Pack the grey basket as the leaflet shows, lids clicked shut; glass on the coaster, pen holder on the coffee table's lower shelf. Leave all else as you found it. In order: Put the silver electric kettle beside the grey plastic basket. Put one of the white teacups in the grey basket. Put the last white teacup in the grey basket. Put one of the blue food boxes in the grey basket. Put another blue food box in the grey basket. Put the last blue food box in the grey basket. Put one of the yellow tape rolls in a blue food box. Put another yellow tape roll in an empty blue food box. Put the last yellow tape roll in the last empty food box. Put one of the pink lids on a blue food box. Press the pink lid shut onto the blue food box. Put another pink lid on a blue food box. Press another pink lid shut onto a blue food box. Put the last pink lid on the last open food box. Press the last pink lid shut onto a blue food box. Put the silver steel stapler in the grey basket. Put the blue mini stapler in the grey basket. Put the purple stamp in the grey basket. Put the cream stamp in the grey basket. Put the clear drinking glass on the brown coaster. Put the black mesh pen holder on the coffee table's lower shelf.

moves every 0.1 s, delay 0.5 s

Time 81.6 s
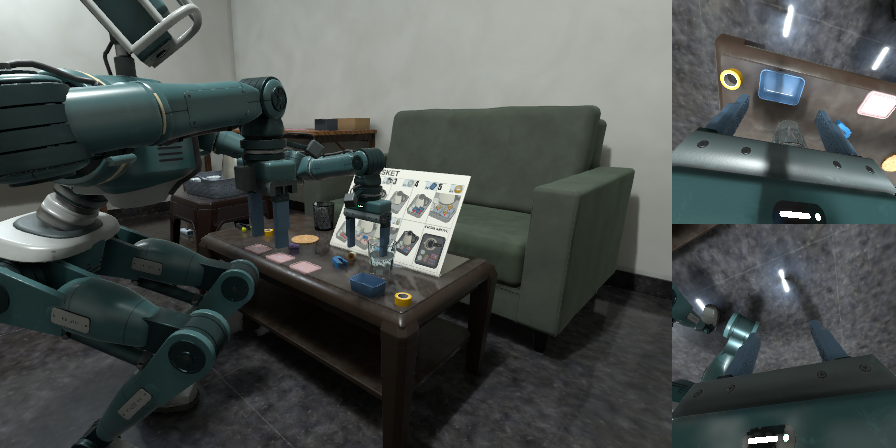C516 R472552395501600500561500421070e432506331 L518583468500600500429500570093e469537524

L500510499
L501520498
L501526497
L502528498
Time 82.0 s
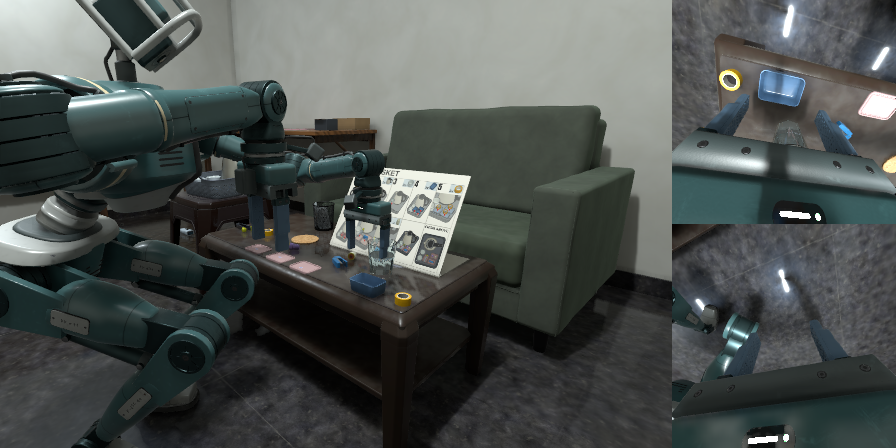C516 R472553395501600500561500421070e432508331 L518583468500600500429500570093e469539524

L502528498
L501525498
L500520499
L500516500
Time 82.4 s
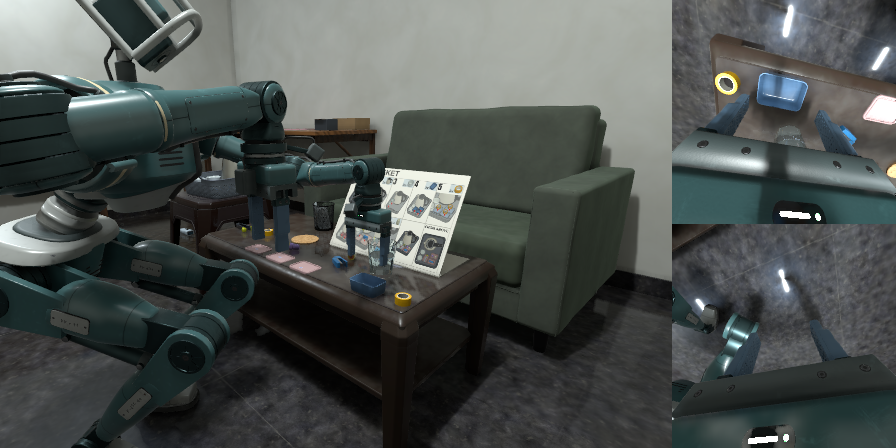C516 R472553395501600500561500421070e432508331 L518589468500600500429500570093e468541523

L500509500
hold
hold
L500500500500499500497
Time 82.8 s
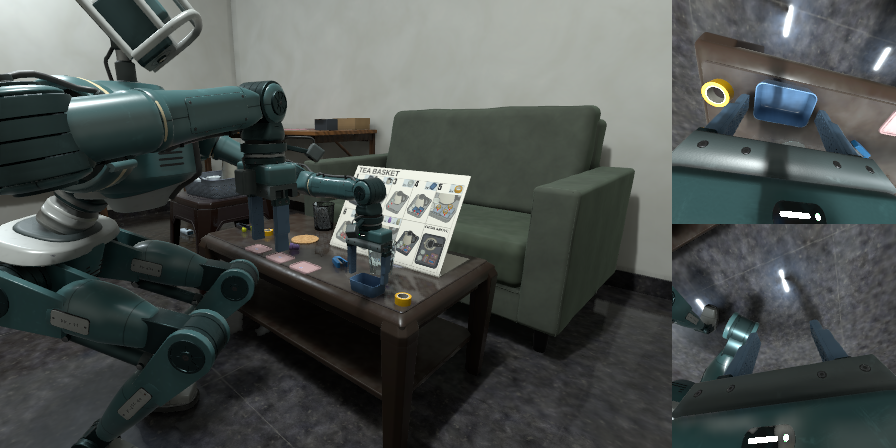C516 R472553395501600500561500421070e432508331 L519601467500600500429499570093e466545521

L500500500500499500496
hold
L500500500500501500497
hold
L500500500500500500497
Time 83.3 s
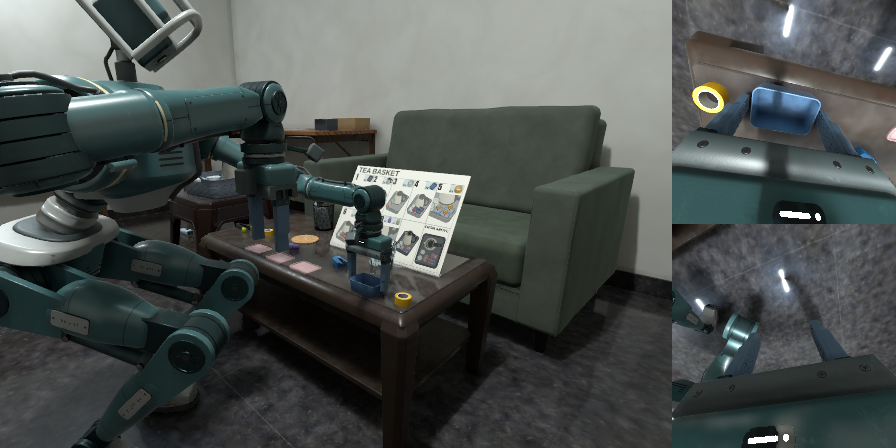C516 R472553395501600500561500421070e432508331 L519604467500600500429500570093e466547520

hold
L500500500500500500497
hold
hold
